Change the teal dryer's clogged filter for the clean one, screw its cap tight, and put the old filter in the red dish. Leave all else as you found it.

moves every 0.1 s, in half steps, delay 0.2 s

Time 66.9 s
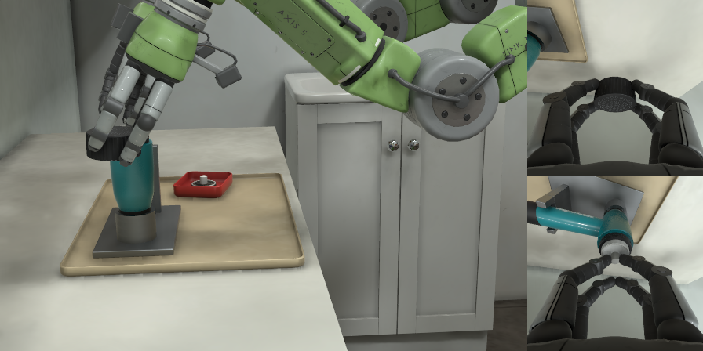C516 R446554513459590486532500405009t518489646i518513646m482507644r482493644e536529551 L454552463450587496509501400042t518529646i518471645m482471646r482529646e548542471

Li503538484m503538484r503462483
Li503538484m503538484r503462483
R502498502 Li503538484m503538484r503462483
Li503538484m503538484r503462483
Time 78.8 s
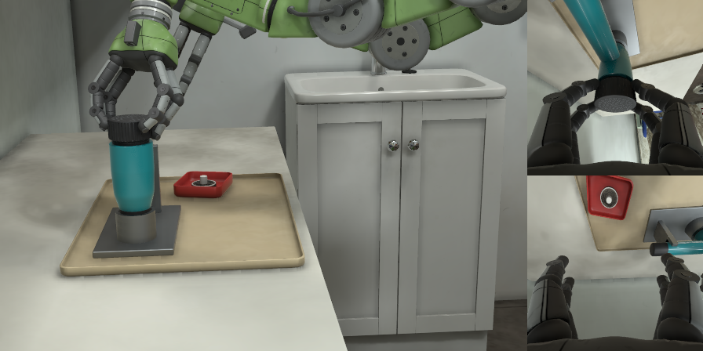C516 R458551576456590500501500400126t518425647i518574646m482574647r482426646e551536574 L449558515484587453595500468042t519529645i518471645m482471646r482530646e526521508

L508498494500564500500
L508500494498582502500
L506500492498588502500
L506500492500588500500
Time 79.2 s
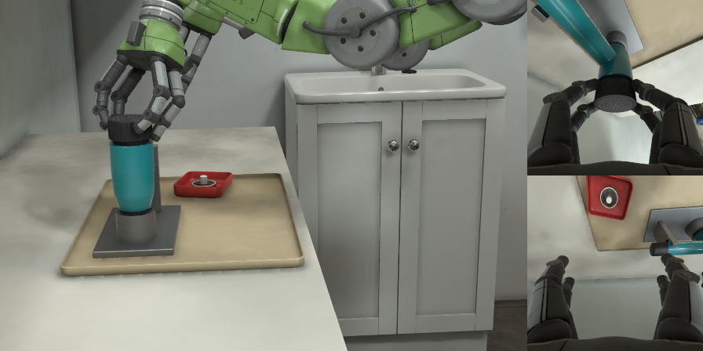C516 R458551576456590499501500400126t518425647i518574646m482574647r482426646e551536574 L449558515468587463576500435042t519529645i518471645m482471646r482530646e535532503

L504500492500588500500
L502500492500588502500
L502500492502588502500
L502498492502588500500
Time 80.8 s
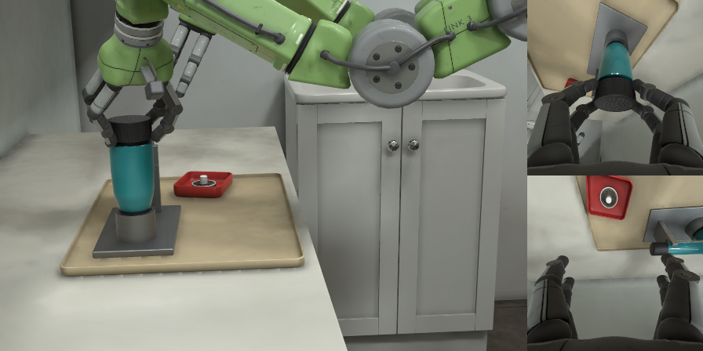C516 R458551576456590500501500400126t518425647i518574646m482574647r482426646e551536574 L449558513480587545408500461046t519531646i518469646m482468646r482533646e533534479

L504498500502476500500t500509500i500491500m500492500r500507500
L506500502500450500500t499506501i500493501
L508500504498424500500i500497501m500497500r500503500
L508498506500406500500
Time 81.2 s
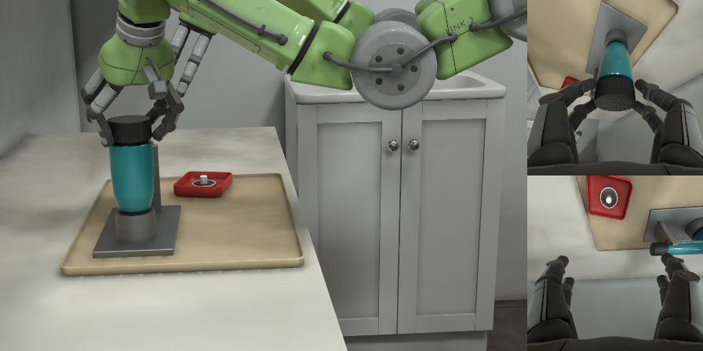C516 R458551576456590500501500400126t518425647i518574646m482574647r482426646e551536574 L449558513475587543414500449060t519539646i518462646m482462646r482538646e536537480

L506498506500398500500
L504498506500396500500
L502500506500396500500
L500498508500396500500
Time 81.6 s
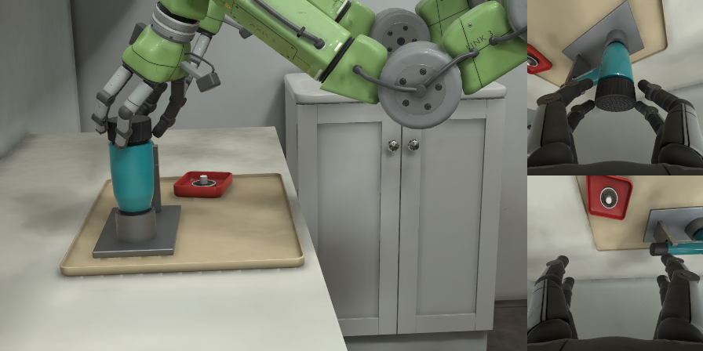C516 R459551576456590500501500400126t518425647i518574646m482574647r482426646e551536574 L450558514453587516468500405063t518540647i518461647m482461646r482539646e544542488

L500500508500396500500
L500498506498396500500
L498498506498396500500
L498496504500400500500t500497500i500503500m500503500r500497500
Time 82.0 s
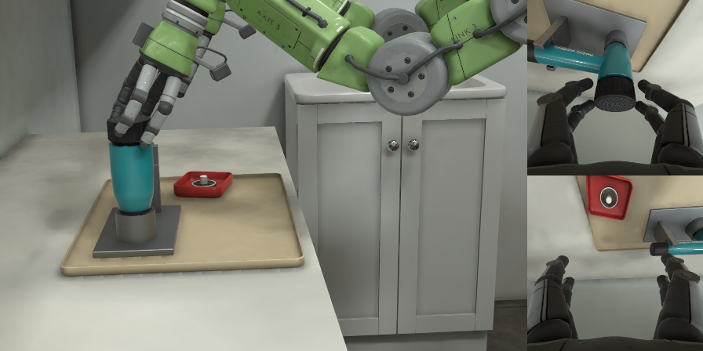C516 R458551576456590500501500400126t518425647i518574646m482574647r482426646e551536574 L449559514456587478544500410063t518540647i518461647m482461646r482539646e539536499

L498496502500416502500t500491500i500508500m500508500r500492500
L498496500500438502500t500488500i500512500m500512500r500488500
L502498496500468500500t500497499i500505499m500505499r500495499
L504498496500490500500t500488497i500518495m500518496r500482496
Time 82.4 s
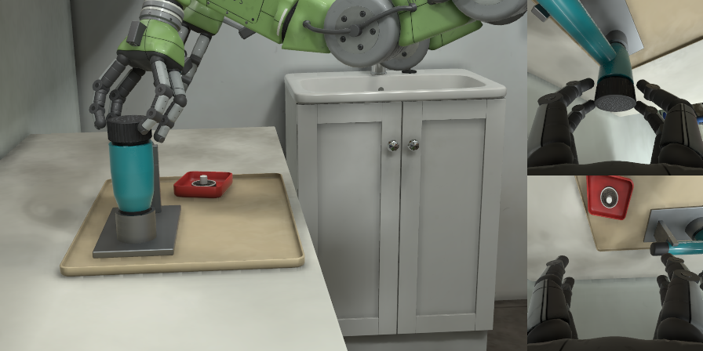C516 R458551576456590500501500400126t518425647i518574646m482574647r482426646e551536574 L449558515479586454591500459052t518534647i518465647m482465646r482535646e527521508

Lt500478493i500531489m500532489r500468489
L502496498t500472490i500539484m500539484r500460484
hold
hold
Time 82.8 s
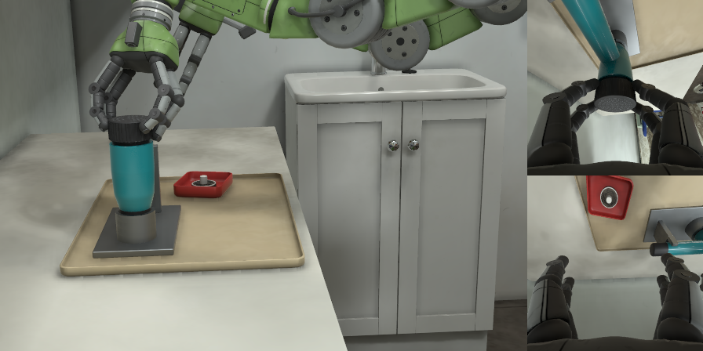C516 R458551576456590500501500400126t518425647i518574646m482574647r482426646e551536574 L449559515484586452595500468043t518530646i518471646m482470646r482530646e526520508

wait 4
L504494498
hold
hold
hold
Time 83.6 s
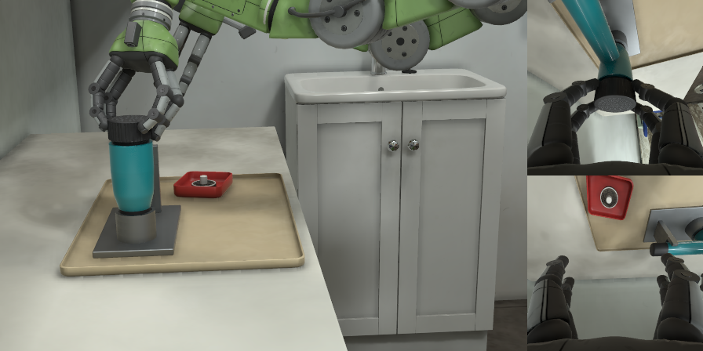C516 R458551576456590500501500400126t518425647i518574646m482574647r482426646e551536574 L449558515484587453594500467042t519529646i518471646m482470646r482530646e526520508

L504496498500520500500
L506498496500544500500
L508498494500566500500
L508498494500580500500
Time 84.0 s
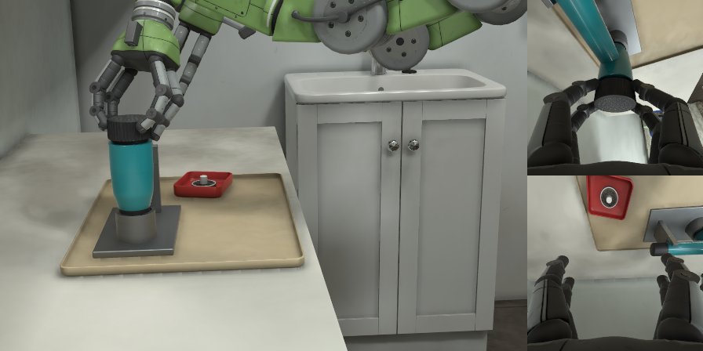C516 R458551576456590499501500400126t518425647i518574646m482574647r482426646e551536574 L449558515477587456588500453042t519529646i518471646m482470646r482530646e530525506

L508498494500586502500
L506498492500588502500
L504496492500588500500
L504496492500588500500
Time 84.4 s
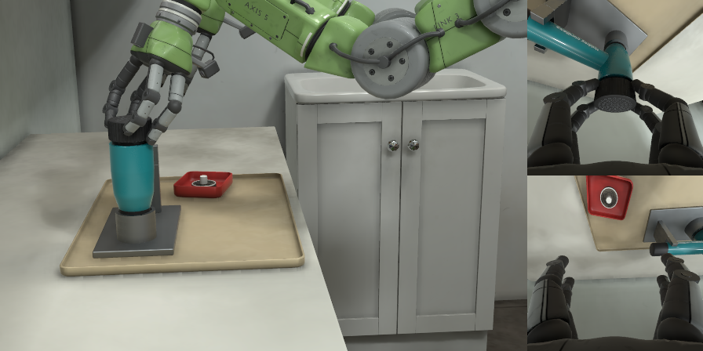C516 R459551576456590499501500400126t518425647i518574646m482574647r482426646e551536574 L450559514455587479542500409042t519529646i518471646m482470646r482530646e541538497

L502496494500588502500
L502496494500588502500
L502496492502590500500
L500496494502590500500
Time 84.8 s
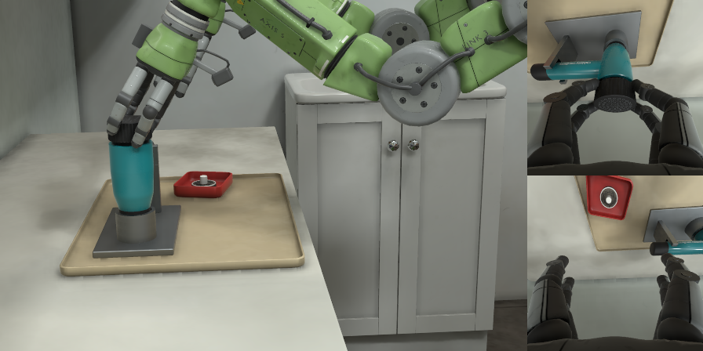C516 R458551576456590499501500400126t518425647i518574646m482574647r482426646e551536574 L450559514452587511477499403042t519529646i518471646m482470646r482529646e545542488

L498496494502590502500
L498496496502586502500
L500496496502572500500
L500496498502554500500t500480494i500529490m500530489r500470489
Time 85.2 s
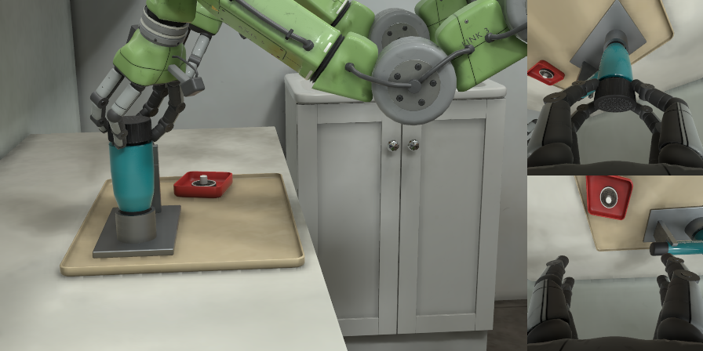C516 R458551576456590500501500400126t518425647i518574646m482574647r482426646e551536574 L449559513469587539421500438042t519529646i518471646m482470646r482530646e538538481

L502494500502530502500t500493499i500510498m500511498r500489498
L504494500500510502500t500501500i500499500m500499500r500501500
L504494500t500501500m500499500r500501500
Lt500502500i500499500m500499500r500501500
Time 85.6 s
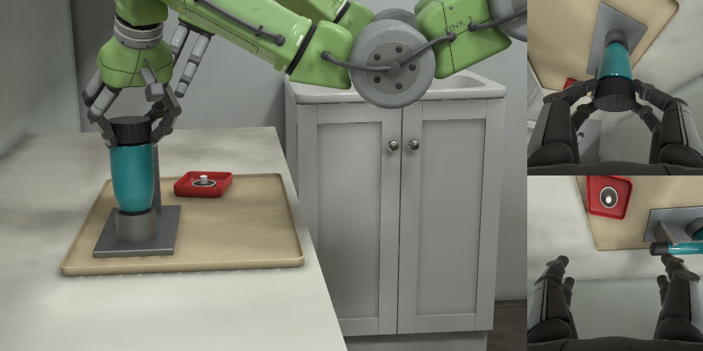C516 R458551576456590500501500400126t518425647i518574646m482574647r482426646e551536574 L449559513480587546408500461045t519530646i518469646m482469647r482531646e533534479

Lt500502500i500499500m500499500r500501500
L502496500500496500500t500505500i500494500m500495500r500505500
L504498500500476500500t500507500i500491500m500492500r500508500
L506500500500450500500i500493500m500494500
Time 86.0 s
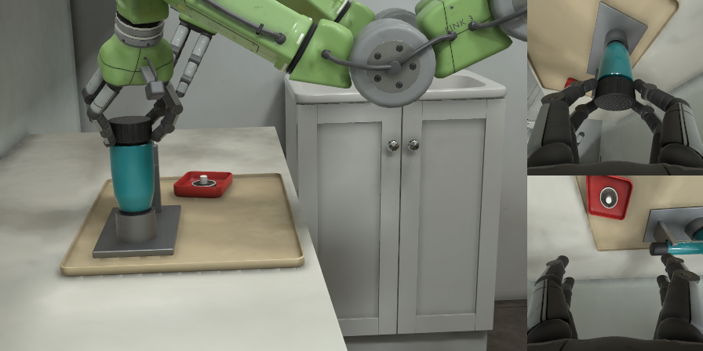C516 R458551576456590500501500400126t518425647i518574646m482574647r482426646e551536574 L449558513480587545409500459051t519534646i518467646m482466647r482534647e533534479

L508502502500424500500i500497500r500503500
L510500506500406500500
L508500506500398500500
L504498506500396500500
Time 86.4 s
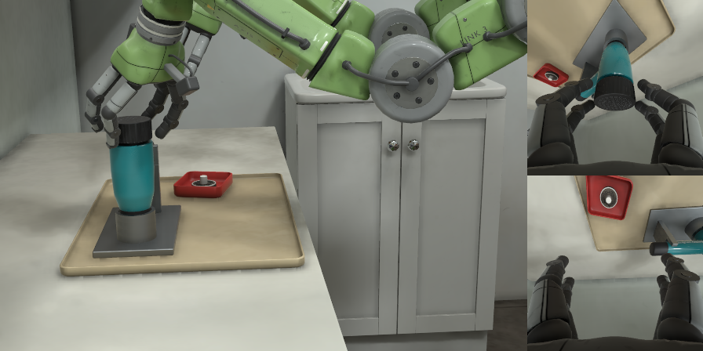C516 R458551576456590500501500400126t518425647i518574646m482574647r482426646e551536574 L450558514460587529442500419062t519539646i518461646m482461647r482540647e542541483

L502500508500396500500
L500500508500396500500
L500500506500396500500
L500498506500396500500
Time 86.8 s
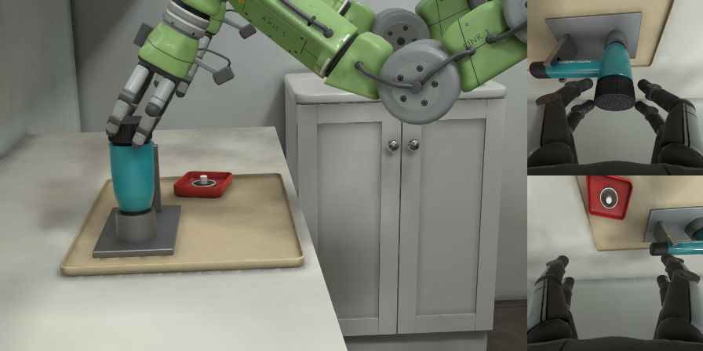C516 R458551576456590500501500400126t518425647i518574646m482574647r482426646e551536574 L450558514451587492516500401063t519539646i518461646m482460647r482540647e544540493

L498498506500396500500
L496496504498398500500t499497500i500503500m500503500r500497500
L498496502498416500500t499492500i500508500m500508500r500492500
L500496500500438502500t500488500i500512500m500512500r500488500
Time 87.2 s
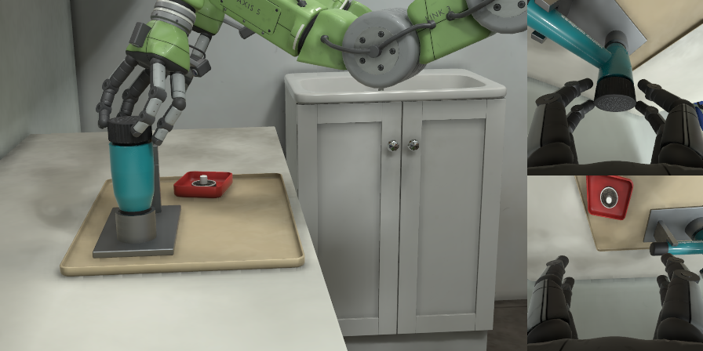C516 R458551576456590500501500400126t518425647i518574646m482574647r482426646e551536574 L449559515471587459581499442062t519539646i518461646m482461647r482539647e532528505

L502498496502468502500t500497500i500504500m500504500r500496500
L502496496502490500500t500489498i500517496m500517496r500483496
Lt500478493i500531489m500532489r500468489
Lt500472490i500539484m500540483r500460483
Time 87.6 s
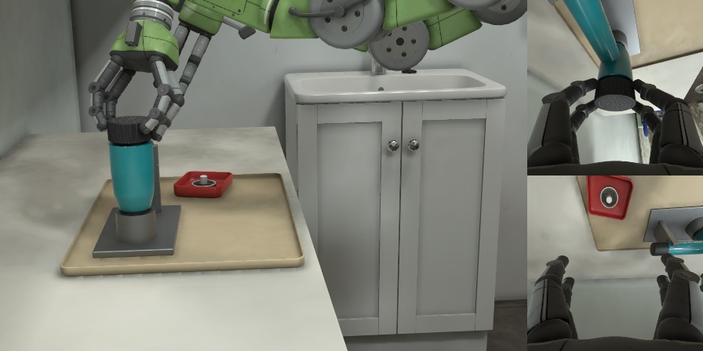C516 R458551576456590500501500400126t518425647i518574646m482574647r482426646e551536574 L449558515484587453595500468046t518531646i518469646m482468647r482532647e526520508

hold
L502496498500504502500i500537485
L504498496498520502500
L506498496498542500500
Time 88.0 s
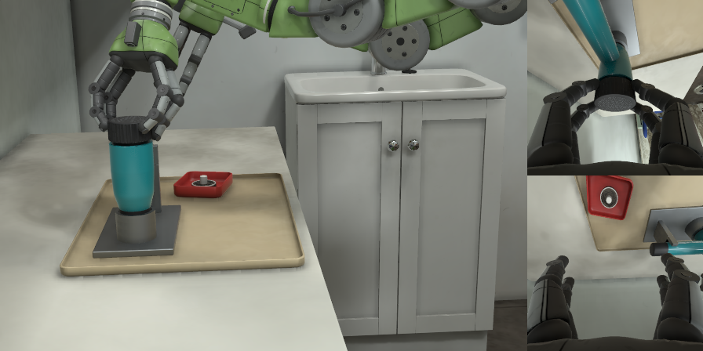C516 R458551576456590500501500400126t518425647i518574646m482574647r482426646e551536574 L449559515483587453594500467042t519529646i518471646m482470646r482530646e526520508

L508498496500566500500
L508500494500582500500
L508500492500586502500
L506500492498588502500
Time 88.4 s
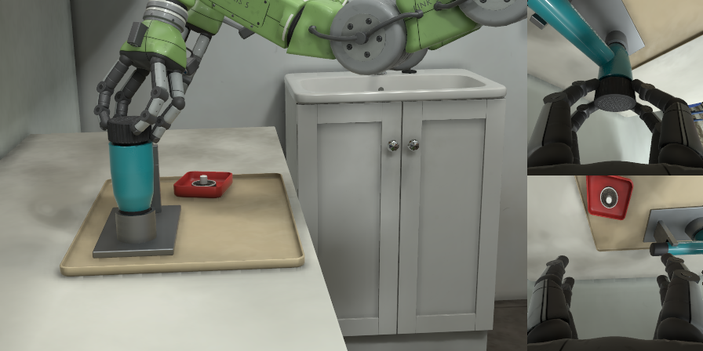C516 R458551576456590499501500400126t518425647i518574646m482574647r482426646e551536574 L450559515465587466570500428042t519529646i518471646m482470646r482530646e536532502

L504500492498588502500
L502500492500588500500
L502500492500588500500
L500498492500588502500
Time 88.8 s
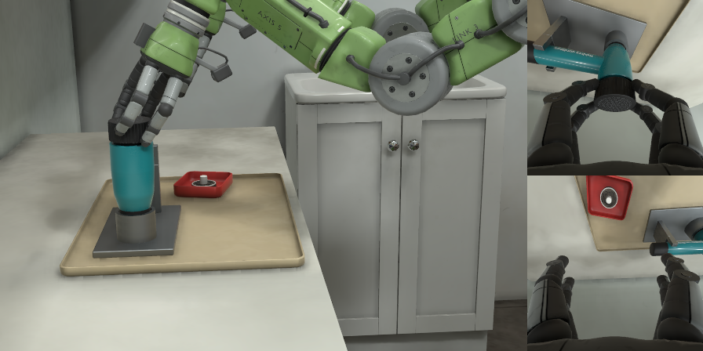C516 R459551576456590499501500400126t518425647i518574646m482574647r482426646e551536574 L450559514451587495510500400042t519529646i518471646m482470646r482530646e544541492

L500498494500588502500
L498498494502590502500
L498498494502590500500
L498498496502586500500
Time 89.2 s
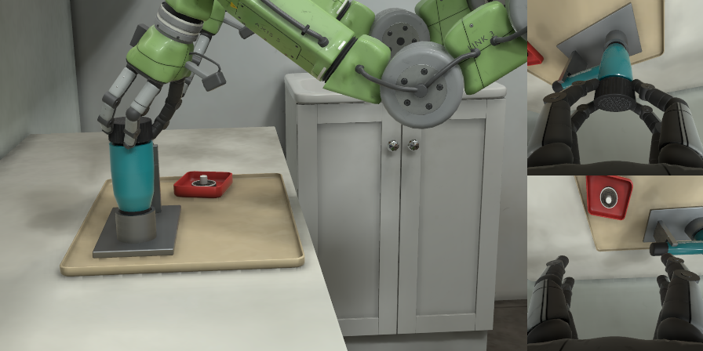C516 R458551576456590500501500400126t518425647i518574646m482574647r482426646e551536574 L450559513458587527446500416042t519529646i518471646m482470646r482530646e542541484

L498498498502572502500
L500498498502554502500
L504498500502530502500
L504498500
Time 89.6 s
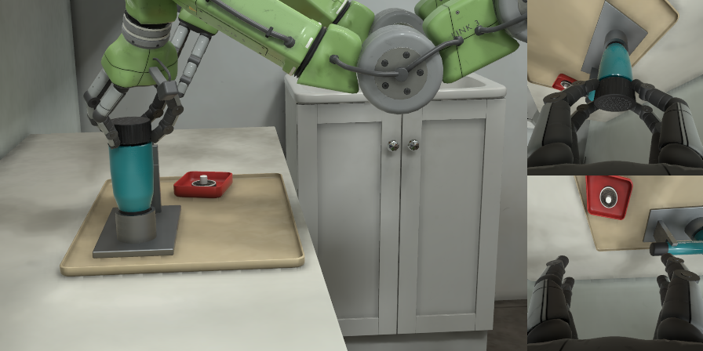C516 R458551576456590500501500400126t518425647i518574646m482574647r482426646e551536574 L449559513478587545410500456042t519529646i518471646m482470646r482530646e534535479

hold
hold
L502496500t499480494i501529490m501530489r501471490
Lt500493499i500510498m500511498r500490498
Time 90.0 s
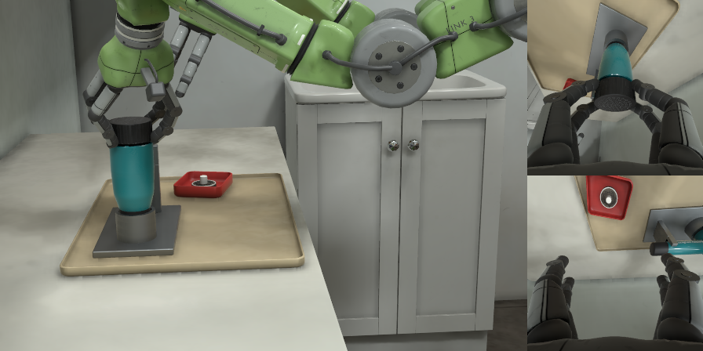C516 R458551576456590500501500400126t518425647i518574646m482574647r482426646e551536574 L449559513480587545408500460042t519529646i518471646m482470646r482530646e533534479

Lt500501500i500499500m500499500r500501500
Lt500501500i500499500m500499500r500501500
Lt500501500i500499500m500499500r500501500
L504498500500496500500t500502500i500499500m500499500r500501500
L504498500500476500500t500506500i500494500m500495500r500505500
L506498502500452500500t500509500i500491500m500492499r500508499
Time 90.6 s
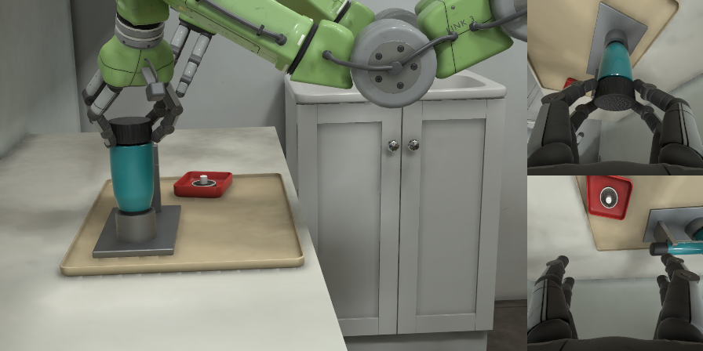C516 R458551576456590500501500400126t518425647i518574646m482574647r482426646e551536574 L449559513479587545409500459048t519532646i518468646m482467647r482533647e533534479

L508500502500426500500t500506501m500494500r500508500
L508498506500406500500i500497500m500497500r500503500
L506498506500398500500
L504498506500396500500
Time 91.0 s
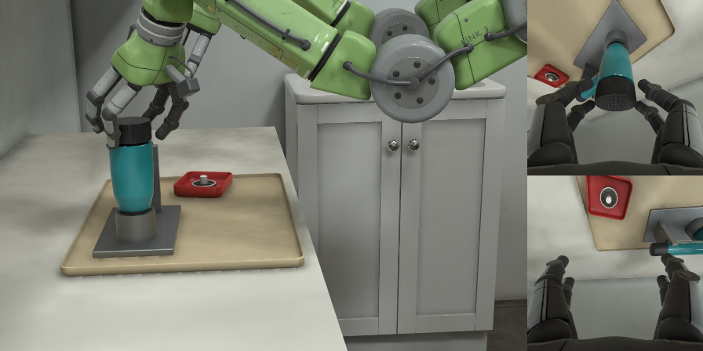C516 R459551576456590500501500400126t518425647i518574646m482574647r482426646e551536574 L450559514460587529442500419063t519540647i518460646m482460647r482540646e542541483

L502500508500396500500
L502500508500396500500
L500498508500396500500
L498498506500396500500
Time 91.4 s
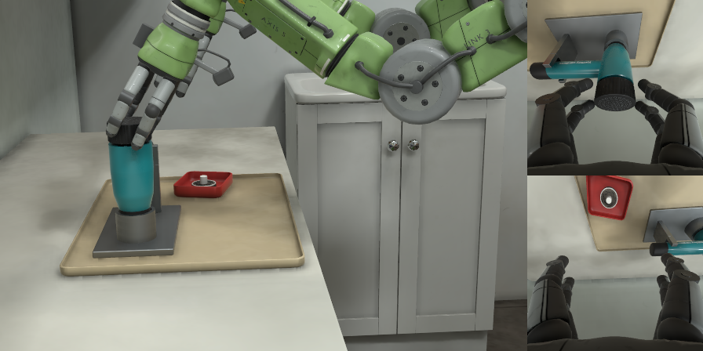C516 R458551576456590500501500400126t518425647i518574646m482574647r482426646e551536574 L450559514451587492516500401063t519540647i518461646m482460647r482540646e544540493

L498498504498396500500
L498498504498400500500t499497500i500503501m500503500r500497500
R502498498 L498496502500416502500t499491500i500508501m500508500r500492500
L498496498500438502500t500488500i500512500m500512500r500488500
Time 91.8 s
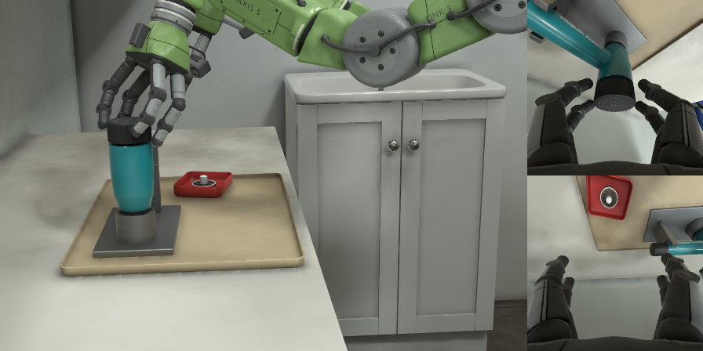C516 R458551576456590500501500400126t518425647i518574646m482574647r482426646e551536574 L449559515471587459581499441062t519539647i518461646m482461647r482539646e532528505

L502498498500466500500t500497500i500504500m500504500r500496500
Lt500489497i500517496m500517496r500483496
Lt500478492i500531489m500532489r500469489
L502496496502500500500t500471489i500540483m500540483r500460483
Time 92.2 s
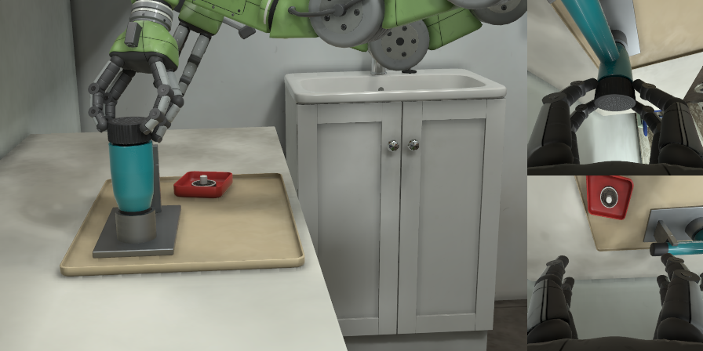C516 R458551576456590500501500400126t518425647i518574646m482574647r482426646e551536574 L449559515484586452595499468047t518532647i518469647m482468647r482532646e526520509

hold
L502496498500504502500i500538484
L504498498500522502500r500462484
L506498498500542500500
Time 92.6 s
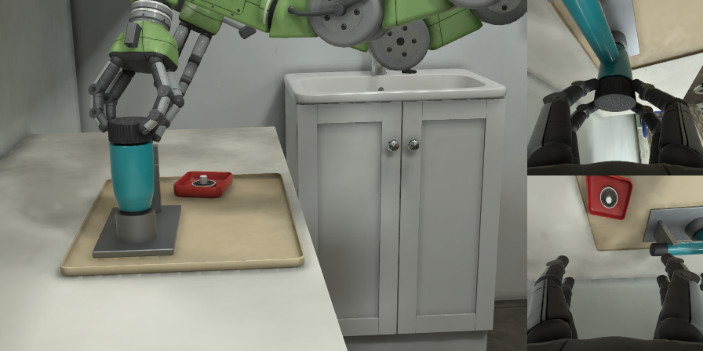C516 R458551576456590500501500400126t518425647i518574646m482574647r482426646e551536574 L449559515483587453594500467042t519529646i518470646m482470646r482530646e526520508

L508498496498564500500
L508498494498582502500
L508498492500588502500
L506498492500588500500
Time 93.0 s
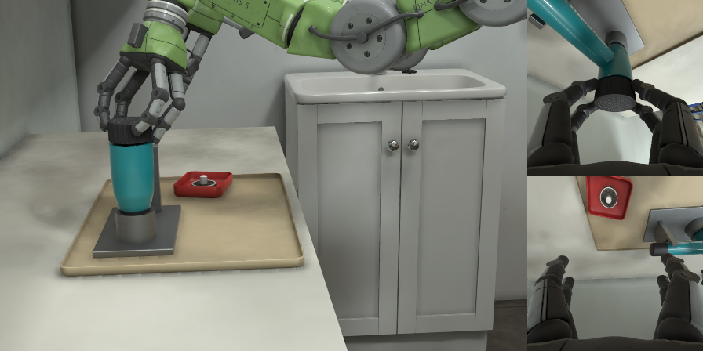C516 R458551576456590499501500400126t518425647i518574646m482574647r482426646e551536574 L450559515464587465570500428042t519529646i518470646m482470646r482530646e536532502

L502498492500588500500
L502498492500588502500
L502498492500588502500
L502498494500588502500
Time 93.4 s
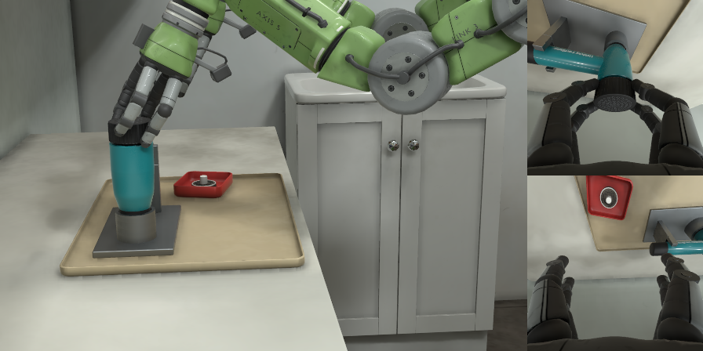C516 R458551576456590499501500400126t518425647i518574646m482574647r482426646e551536574 L450559514451587495510500400042t519529646i518470646m482470646r482530646e544541492

L500498494502588502500
L500498494502590500500
L500498494502590500500
L498498494502586502500
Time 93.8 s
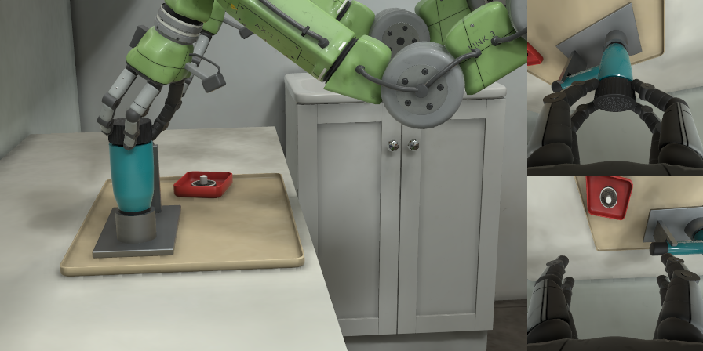C516 R458551576456590500501500400126t518425647i518574646m482574647r482426646e551536574 L450559514459587527446500416042t519529645i518470646m482469646r482530646e542541484

L498498496502572502500
L500496498502554500500t499481494i501530490m501531489r501471490
L502496500502530500500t500493499i500511498m500511498r500489498
Lt500501500i500499500m500499500r500500501
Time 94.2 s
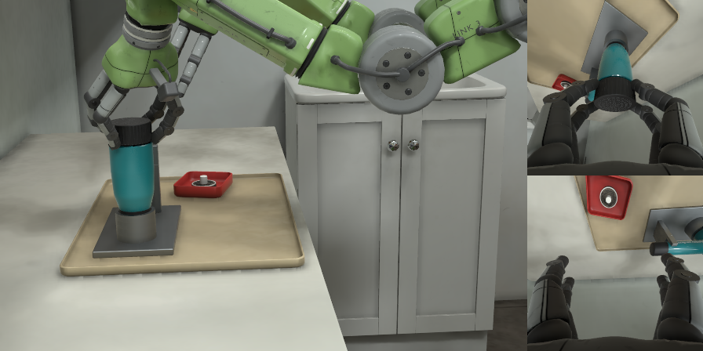C516 R458551576456590500501500400126t518425647i518574646m482574647r482426646e551536574 L449559513479587545410500456043t519529646i518470646m482469646r482530646e534535479

L504496500t500501500i500499500m500499500r500501500
Lt500501500i500499500m500499500r500501500
Lt500501500i500499500m500499500r500501500
L502498500500496500500t500505500i500494500m500495500r500504500
